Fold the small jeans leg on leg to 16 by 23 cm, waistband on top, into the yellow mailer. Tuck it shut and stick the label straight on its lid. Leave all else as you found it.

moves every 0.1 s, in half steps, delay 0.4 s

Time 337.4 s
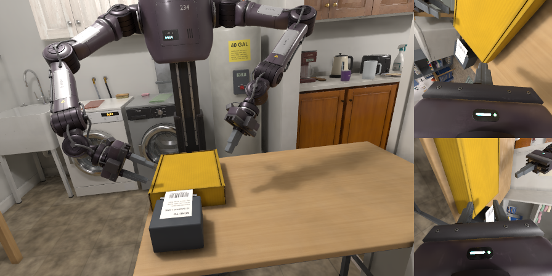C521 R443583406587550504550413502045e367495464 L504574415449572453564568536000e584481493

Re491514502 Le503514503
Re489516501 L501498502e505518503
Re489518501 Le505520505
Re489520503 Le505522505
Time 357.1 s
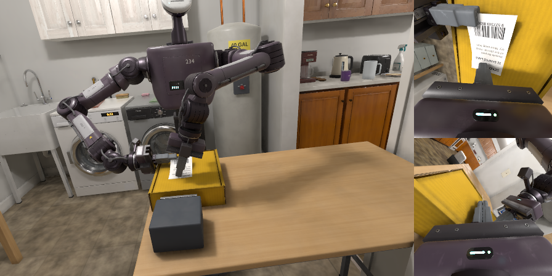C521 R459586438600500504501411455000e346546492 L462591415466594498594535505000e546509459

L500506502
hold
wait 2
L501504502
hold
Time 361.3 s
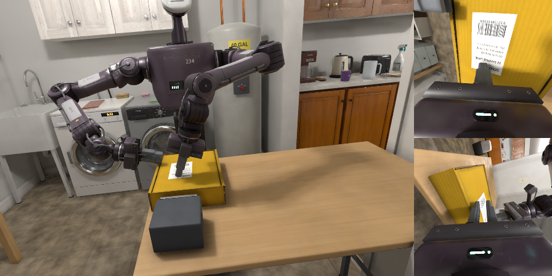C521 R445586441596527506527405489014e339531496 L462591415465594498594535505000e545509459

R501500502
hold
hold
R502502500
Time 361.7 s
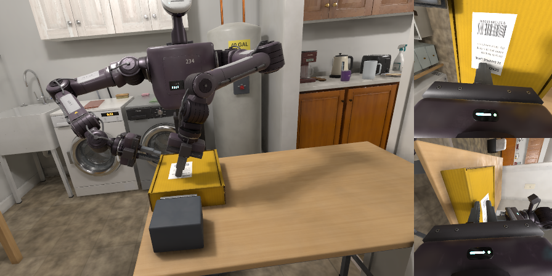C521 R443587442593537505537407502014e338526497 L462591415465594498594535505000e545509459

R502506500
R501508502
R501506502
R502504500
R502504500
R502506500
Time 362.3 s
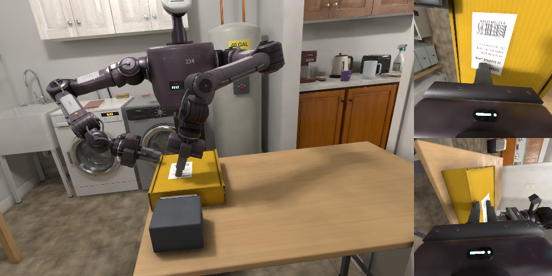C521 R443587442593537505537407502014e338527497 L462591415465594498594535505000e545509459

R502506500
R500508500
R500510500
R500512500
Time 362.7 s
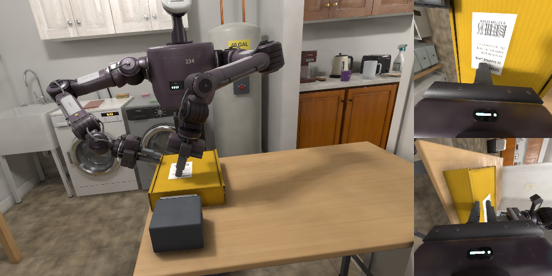C521 R443588443593537505537407502013e338527497 L462591415465594498594535505000e545509459

R502500500
hold
hold
hold
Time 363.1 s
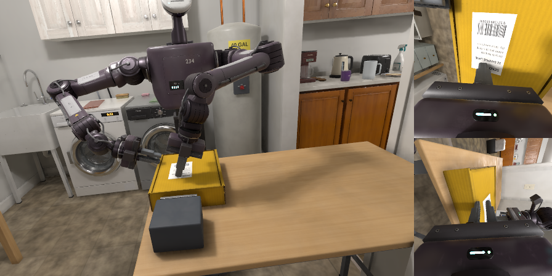C521 R443588443593536505536407502013e338528497 L462591415465594498594535505000e545509459

hold
hold
R500502500
R500504500
hold
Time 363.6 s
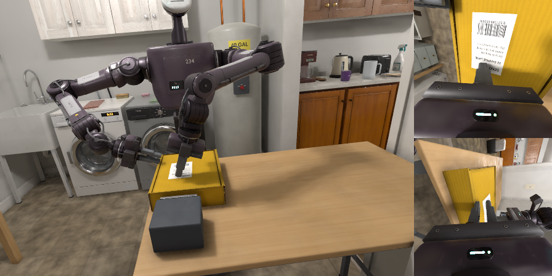C521 R443588443593537505537407502013e338528497 L462591415465594498594535505000e545509459

L501508502
hold
L501506502
hold
L510506502
L516508502
R502504500 L524510502
L529512501
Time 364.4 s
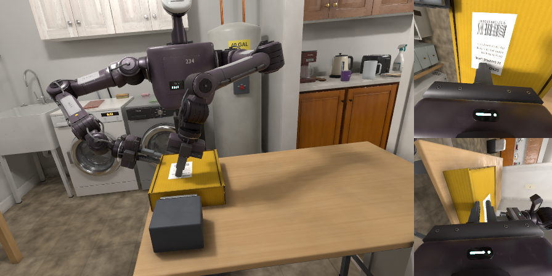C521 R443588443593537505537407502013e338528497 L462591415465594498594535505000e545509459

L531514499
L533514500
L533516500
L529516499
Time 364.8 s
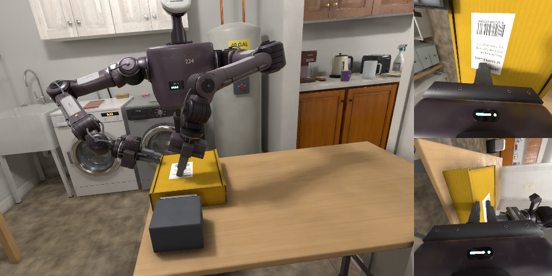C521 R443588442593536505536407503013e338528497 L464591415464593498593536504000e547509459

L520516503
R502498500500500502500
hold
hold
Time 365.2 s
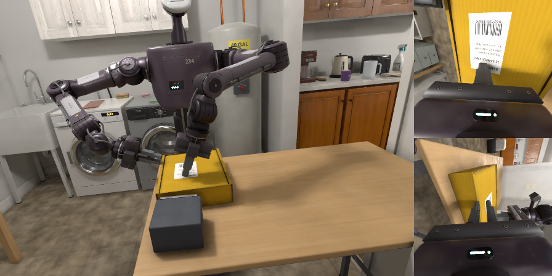C521 R443589442593537505537407502014e338528497 L468591415464593498593536505000e550509460

hold
L511514505
L509510504
L505502503
L501498504502498492500
L499496504502498482500
L500496508502498476500
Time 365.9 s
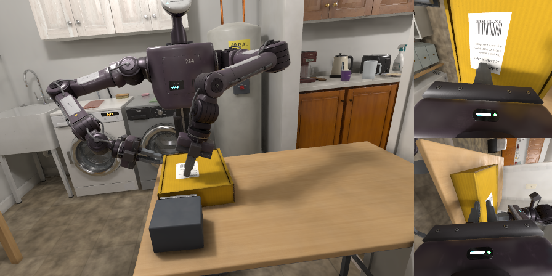C521 R443589442593538505538407502014e338528497 L469591414464593497593536505000e551509461

L499494512502496476500
L500494515502496476500
L502494515502498476500e443472490
L504496517502498476500e444470492
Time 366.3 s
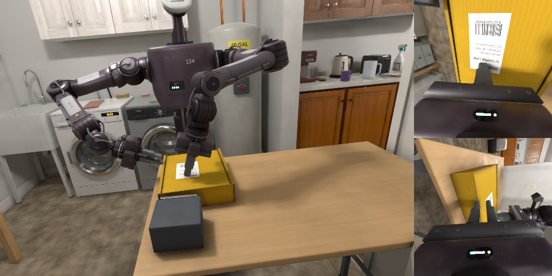C521 R444589442592538505538407502014e338528497 L469591415470596498595530506000e548507459

L505496522502496476500e441466496
L503498519500496482500e453472499
L503500511e475488500
L503500505500500498500
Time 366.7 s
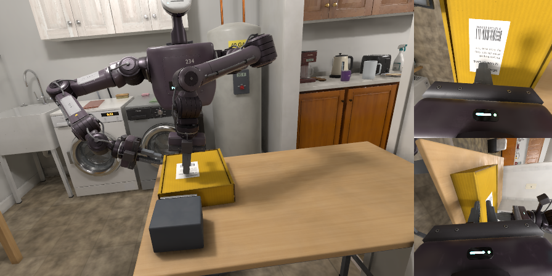C521 R443589442593538505538407502014e338528497 L469590417489599500599511509000e537502457

hold
hold
L501500504500500502500
L499502506499502504500
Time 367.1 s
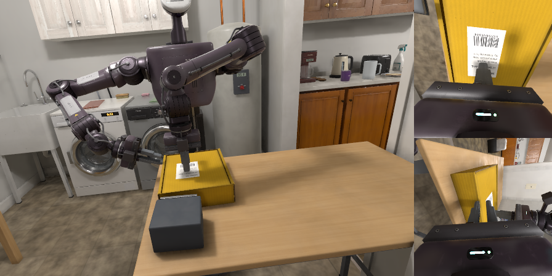C521 R443589442593538505537407502014e338527497 L469590420502600500599498511000e528496457

L499502506499502504500
L499504506
L501506504
L501506502
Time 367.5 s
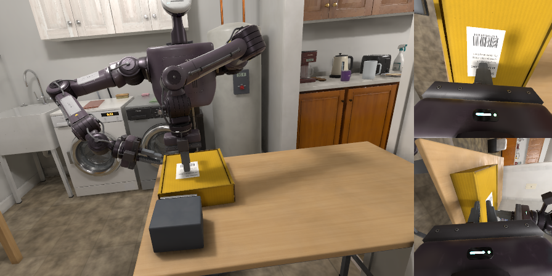C521 R443589442593538505538407502014e338528497 L469590420501600500599498511000e528496457

hold
L501502502
L501502502
L501502502
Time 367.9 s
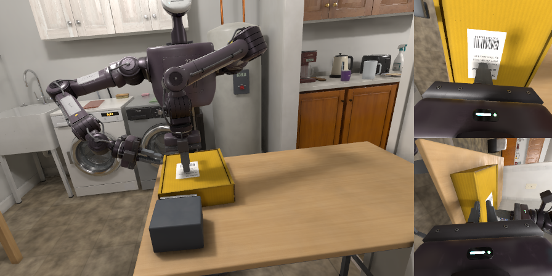C521 R443589442592538505538407502014e338528497 L469591421500600500599500510000e529497456

L501504502
hold
L501506502
L501508502
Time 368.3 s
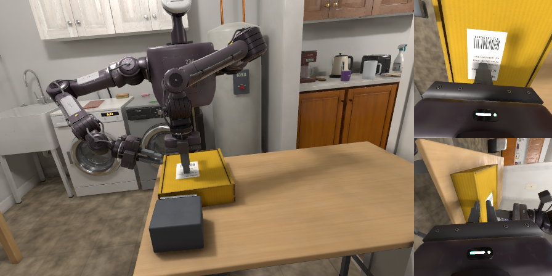C521 R443589442593538505538407502014e338528497 L469592421500600500599500510000e529498456

hold
L502500500
hold
L501500502
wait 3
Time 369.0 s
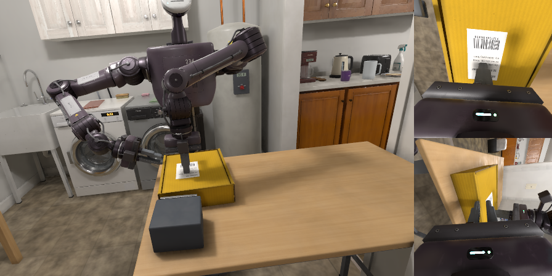C521 R443589442593538505538407502014e338528497 L469592421500600500599500510000e529498456

L501502504
L501506502
hold
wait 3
L501494502
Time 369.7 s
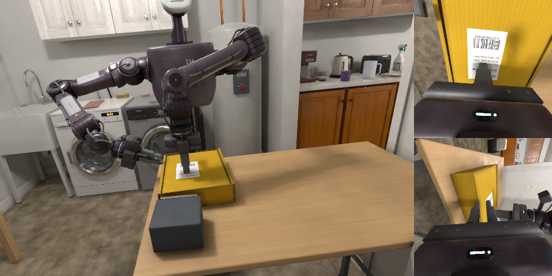C521 R443589442593538505538407502014e338528497 L469592421500600500599500510000e529498456

L502484507
L501480523
L499488539e509484504
L497496547e505480505
L498504543e503490503
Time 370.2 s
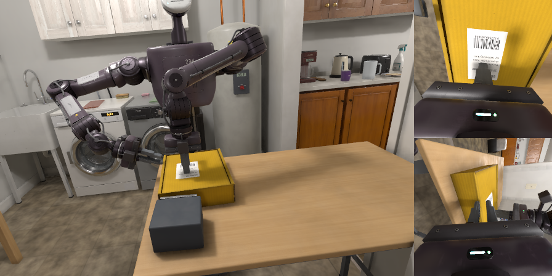C521 R443589442593538505538407502014e338528497 L469592421500600500599500510000e529498456

L500510527
L501514511
L501514502
L502510500
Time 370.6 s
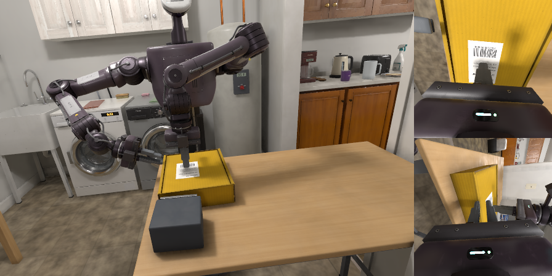C521 R443589442593538505538407502014e338527497 L468590428500600500599500510000e531494457

hold
L501506502
hold
L501504502
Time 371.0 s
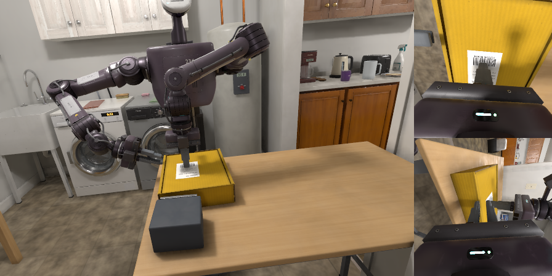C521 R443589442593538505538407502014e338528497 L468592431500600500599500510000e531495457

L501492502
L501482504
L500480515
L499488529
L498498534
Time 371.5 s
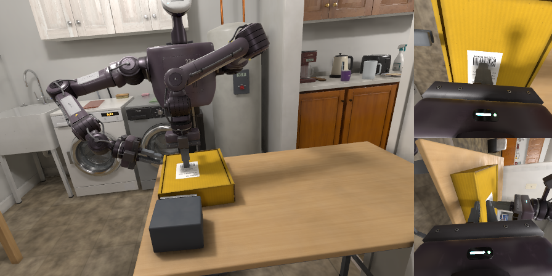C521 R443589442593538505538407502014e338528497 L468592431500600500599500510000e531495457

L498504533
L501510521
L502514507
L501514502
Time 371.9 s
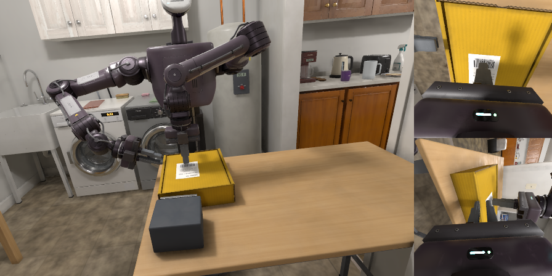C521 R443589442593538505538407502014e338527497 L467589434500600500599500510000e533494458

L501510502
L501504502
L501504502
hold
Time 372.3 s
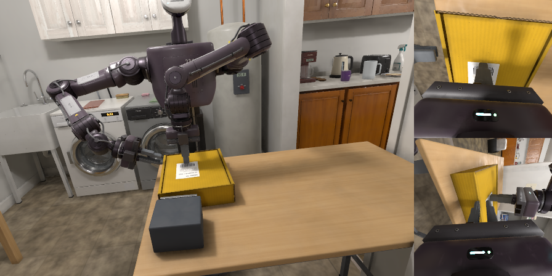C521 R443589442593538505538407502014e338528497 L467592438500600500599500510000e533495458

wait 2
L501492502
L501480502500500500528
L503480497e499484504
L504490493
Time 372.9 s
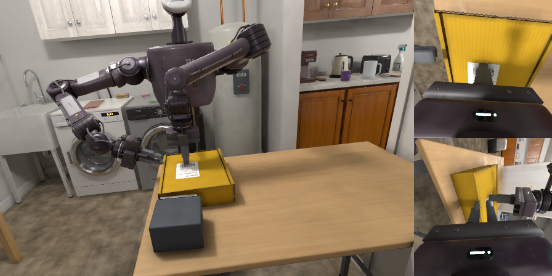C521 R443589442593538505538407502014e338528497 L467592438500600500599500510000e533495457

L502498492
L502504492
hold
L502502499
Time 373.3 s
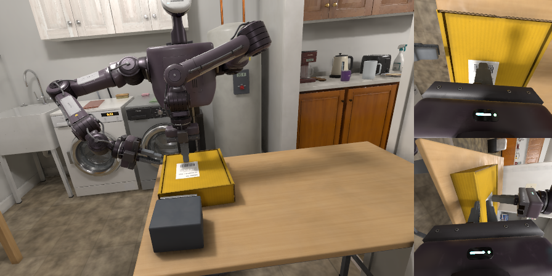C521 R443589442593538505538407502014e338528497 L467590437500600500599500510000e533493458

hold
L501500502
L501504502
L501510502
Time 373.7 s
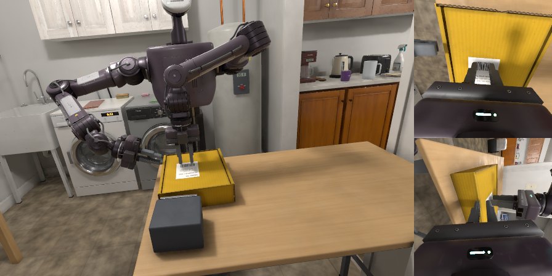C521 R443589442593538505538407502014e338528497 L467590435500600500599500510028e533493458

L501514502
L501512502
L501508502
hold
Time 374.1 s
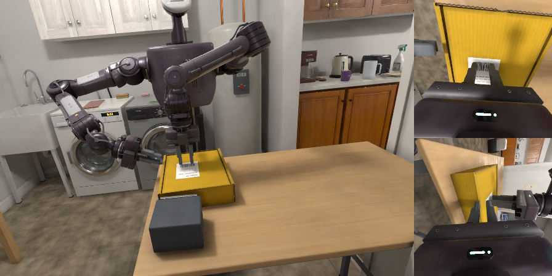C521 R443589442593538505538407502014e338527497 L467591435500600500599500510028e532494458

hold
L501506502
L501494502
L502482500
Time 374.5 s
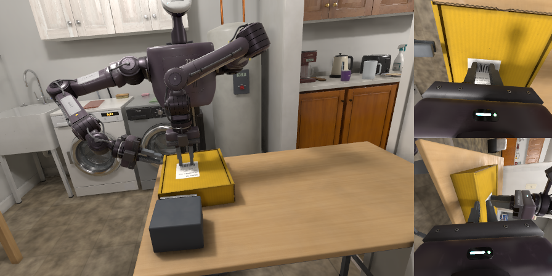C521 R443589442593538505538407502014e338527497 L467592435500600499599500510028e532495457

L504480484
L506486468
L505496462
L505504464
L505512479
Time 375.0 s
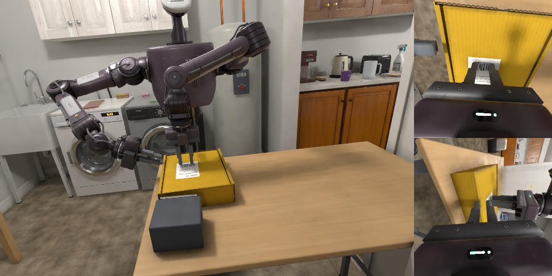C521 R443589442593538505538407502014e338528497 L467590434500600500600500510028e532494458

L503514495
L502512500
L501512502
hold
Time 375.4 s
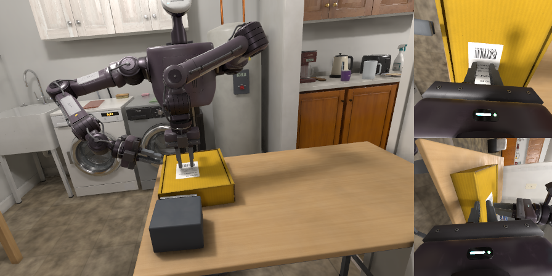C521 R443589442593538505538407502014e338527497 L468590426500600500599500510028e531494457

hold
hold
L501506502
L501494502
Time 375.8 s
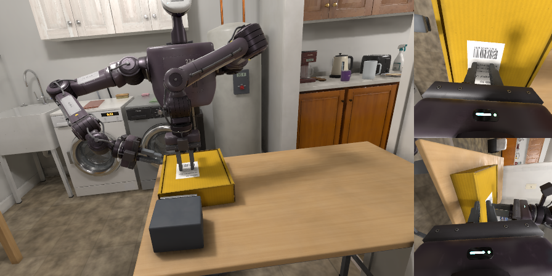C521 R443589442592538505538407502014e338527497 L468592426500600499599500510028e530495457

L502482500
L504480484
L505488470
L505498462
L505504462
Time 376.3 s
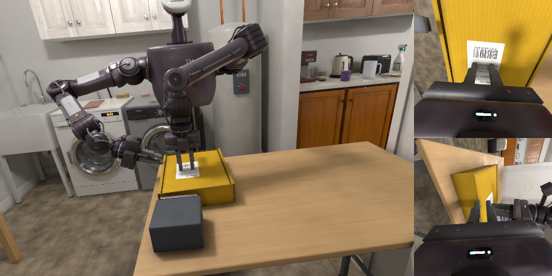C521 R443589442593538505538407502014e338528497 L468592426500600500599500510028e530495457

L503510478
L503514495
L503514503
L501512504
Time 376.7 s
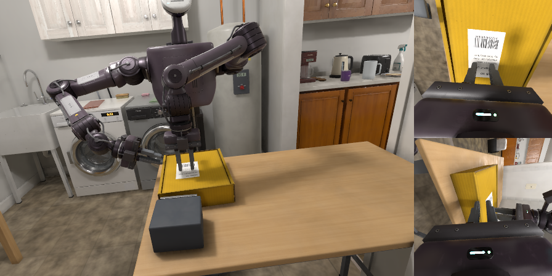C521 R443589442593538505538407502014e338527497 L469590420500600500599500510028e528494457

hold
hold
hold
hold
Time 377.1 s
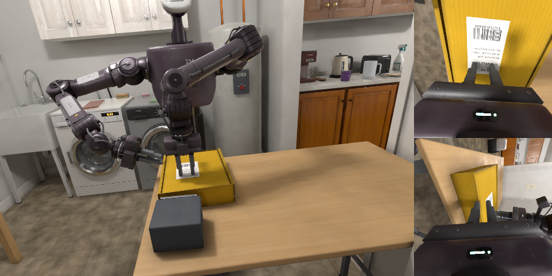C521 R443589442593538505538407502014e338527497 L469592417500600500599500510028e527496456

hold
L501496504
L501484502502500500526
L502480499
L503488497
L503498495e492498500
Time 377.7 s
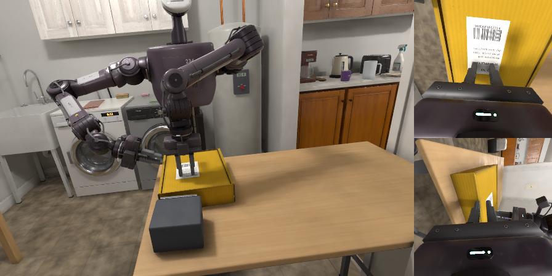C521 R443589442593538505538407502014e338528497 L469592417500600499599500510028e527496456

L502502492e490500500
L501502494e490500500
L502502500
hold
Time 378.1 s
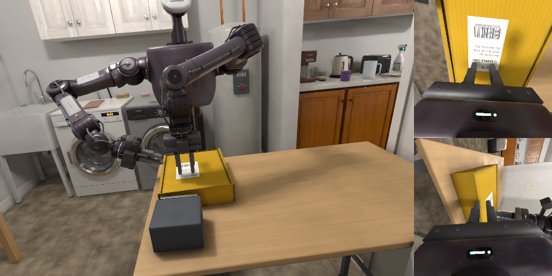C521 R443589442593538505538407502014e338527497 L469590416500600500599500510037e527495457

L501500502
L501506502
L501512502
L501512502
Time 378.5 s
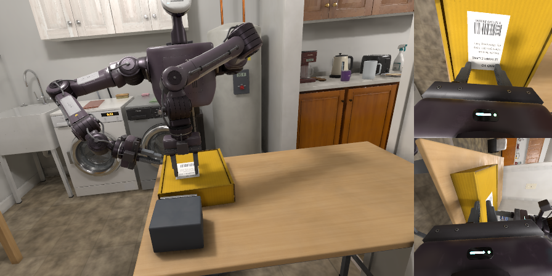C521 R443589442593538505538407502014e338527497 L469590414500600500599500510054e525495457

L503510503
L503510503
hold
hold
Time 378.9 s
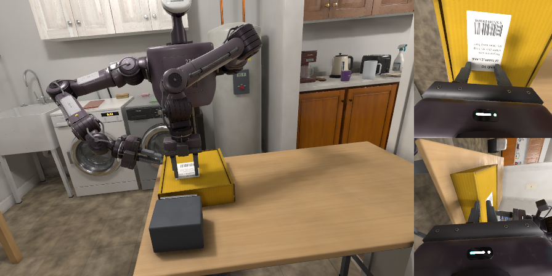C521 R443589442593538505538407502014e338527497 L469592414500600500599500510054e525495456

L503508503
L503496503
L503484505
L500480516
L499486531
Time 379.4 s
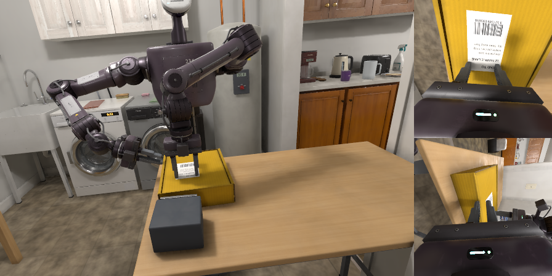C521 R443589442593538505538407502014e338528497 L469592414500600500599500510054e525496456

L500498535
L498504533
L499510520
L500514508
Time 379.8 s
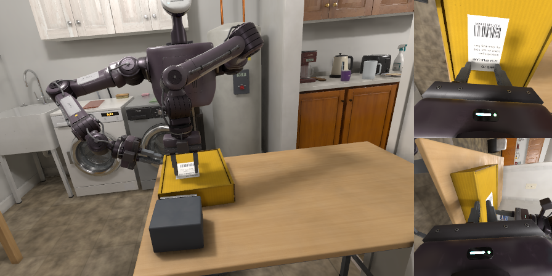C521 R443589442593538505538407502014e338528497 L469590416500600500599500510054e526494457

L501516502
L502512500
hold
hold
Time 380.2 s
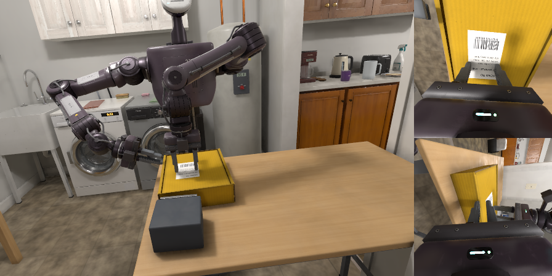C521 R443589442593538505538407502014e338527497 L469591422500600500599500510054e529494457

L501510502
hold
hold
L501496502
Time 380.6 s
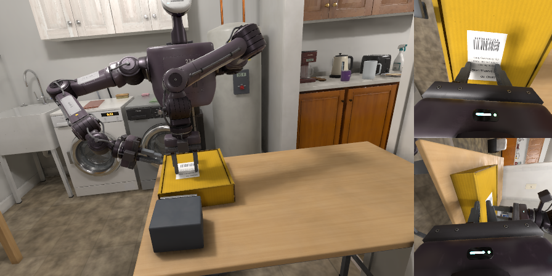C521 R443589442593538505538407502014e338528497 L469592422500600500599500510054e528495457

L503484505
L500480518
L499486537
L500496543
L498504541
L498512526
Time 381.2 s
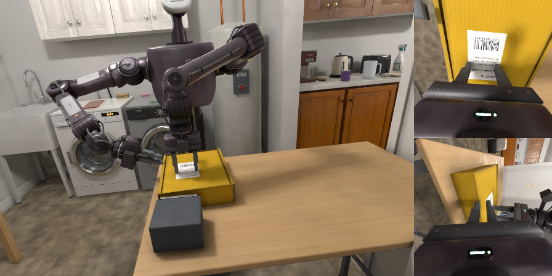C521 R443589442593538505538407502014e338528497 L469591422500600500599500510054e529495457

L500514508
L501514502
L503512503
L503508503
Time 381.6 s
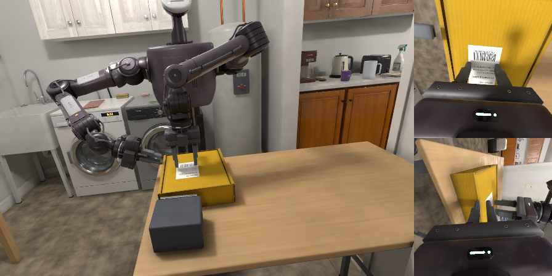C521 R443589442592538505538407502014e338527497 L468590430500600500599500510054e531494457

hold
hold
L503506503
L503494503
